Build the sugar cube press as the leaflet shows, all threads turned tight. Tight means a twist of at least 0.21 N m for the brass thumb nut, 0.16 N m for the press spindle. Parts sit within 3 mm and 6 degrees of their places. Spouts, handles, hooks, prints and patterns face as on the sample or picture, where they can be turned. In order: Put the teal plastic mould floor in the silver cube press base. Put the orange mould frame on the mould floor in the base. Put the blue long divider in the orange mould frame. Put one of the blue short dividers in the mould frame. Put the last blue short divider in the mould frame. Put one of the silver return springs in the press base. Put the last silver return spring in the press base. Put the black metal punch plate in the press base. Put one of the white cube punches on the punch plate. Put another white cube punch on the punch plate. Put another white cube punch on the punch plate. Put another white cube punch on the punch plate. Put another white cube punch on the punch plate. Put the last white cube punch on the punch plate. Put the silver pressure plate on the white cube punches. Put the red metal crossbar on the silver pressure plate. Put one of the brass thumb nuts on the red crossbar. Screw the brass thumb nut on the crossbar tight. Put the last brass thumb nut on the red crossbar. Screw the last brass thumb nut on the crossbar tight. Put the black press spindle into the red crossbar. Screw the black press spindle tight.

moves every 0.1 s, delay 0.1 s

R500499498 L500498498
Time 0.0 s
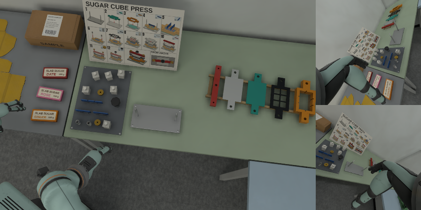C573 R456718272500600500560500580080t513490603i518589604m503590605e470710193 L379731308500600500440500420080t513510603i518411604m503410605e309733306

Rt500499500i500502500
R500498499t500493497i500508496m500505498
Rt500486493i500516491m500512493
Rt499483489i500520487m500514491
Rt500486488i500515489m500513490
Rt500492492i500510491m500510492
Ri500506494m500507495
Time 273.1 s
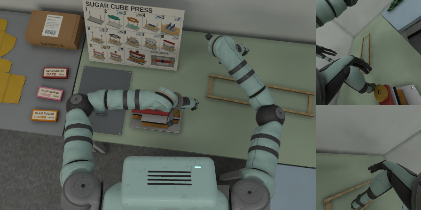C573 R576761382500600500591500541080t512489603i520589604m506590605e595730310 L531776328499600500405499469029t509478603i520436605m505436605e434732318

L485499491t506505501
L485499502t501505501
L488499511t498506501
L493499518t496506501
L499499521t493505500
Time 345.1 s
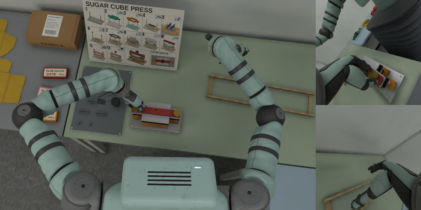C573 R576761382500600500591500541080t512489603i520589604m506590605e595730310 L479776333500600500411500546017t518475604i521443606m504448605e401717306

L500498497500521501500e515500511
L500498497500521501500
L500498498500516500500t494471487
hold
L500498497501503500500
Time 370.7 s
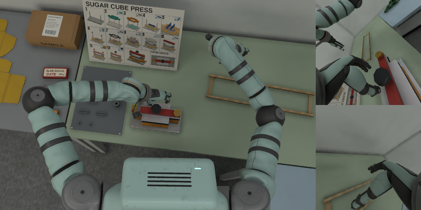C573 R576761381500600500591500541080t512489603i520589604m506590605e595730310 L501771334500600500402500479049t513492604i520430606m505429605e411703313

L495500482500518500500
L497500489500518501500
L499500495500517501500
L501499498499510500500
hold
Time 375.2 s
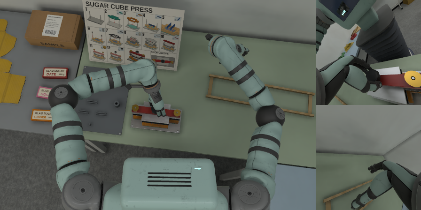C573 R576761382500600500591500541080t512489603i520589604m506590605e595730310 L500771330500600500447500585038t521487604i520436606m505437605e426714320

Lt496507500i500492500m500492500
Lt495504500i500494500
Lt494502500m501495500
Li500500499
Lt497499500
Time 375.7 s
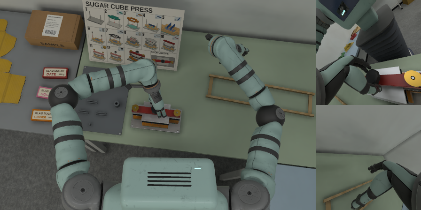C573 R576761382500600500591500541080t512489603i520589604m506590605e595730310 L500771330500600500447500585049t514492605i520430605m505430606e427714320

hold
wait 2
L500490499
L499481498t500503500i500497500m500497500
L494474496500498500500t500508500i500492500m500492500e492482498
L489470494500495500500t500513500i500487501m500487500
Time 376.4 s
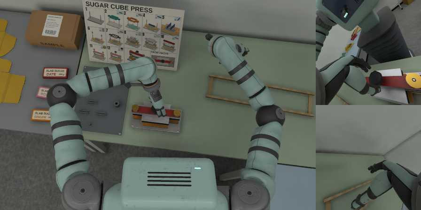C573 R576761382500600500591500541080t512489603i520589604m506590605e595730310 L499765329500600500446500584055t513494605i520427605m506427606e425709319

L484476492500489500500t500516499i500487500m500484500
L480484491500485500500i500491499
L477489490500483500500i500494498
L476491490500482500500t500502499i500496499
L477491490499482500500
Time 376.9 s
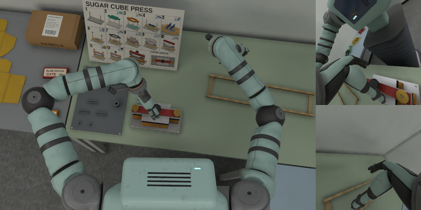C573 R576761382500600500591500541080t512489603i520589604m506590605e595730310 L488756325500600501425499566080t513510603i520411604m506411606e408703311

L477491490499483500500
L477491490500483500500
L477491490500482500500
L477491490500482500500
Re498500501 L478491490500483500500e478487471
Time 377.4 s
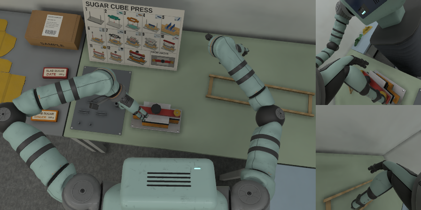C573 R576761381500600500591500541080t512489603i520589604m506590605e595730310 L475752319500600501407499536080t513510603i520411604m506411606e392697296

L479491490499484500500
L481491491499485500500
L486494494500489500500
L491496496500493500500
L495497497500496500500
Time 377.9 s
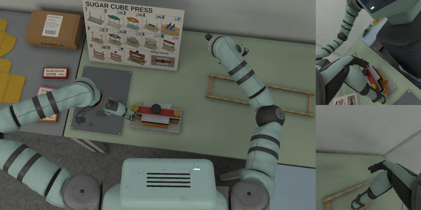C573 R576761381500600500591500541080t512489603i520589604m506590605e595730310 L466748316500600501401500513080t513510603i520411604m506411606e383692282

hold
hold
hold
hold
hold
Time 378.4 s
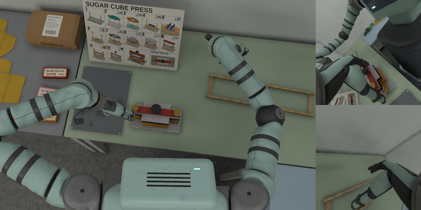C573 R576761382500600500591500541080t512489603i520589604m506590605e595730310 L466748316500600501401500512080t513510603i520411604m506411606e383692281

hold
hold
hold
hold
hold
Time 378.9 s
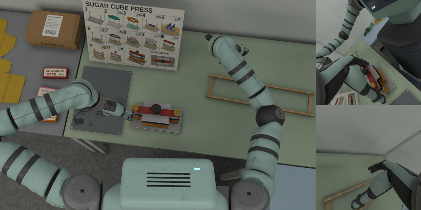C573 R576761381500600500591500541080t512489603i520589604m506590605e595730310 L466748315500600501401500512080t513510603i520411604m506411606e383692281

done
